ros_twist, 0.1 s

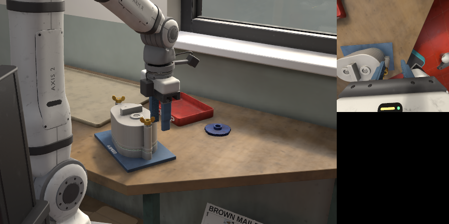R 381 -145 123, 1 0 -100, -76 -65 -1, 44. Camera -571 -336 573, 90 16 -40, 18 -98 0

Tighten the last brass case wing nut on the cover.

twist: {linear: {x: -0.086, y: -0.004, z: -0.009}, angular: {x: 0.00, y: 0.00, z: 0.00}}
gripper: {position: 0.044}
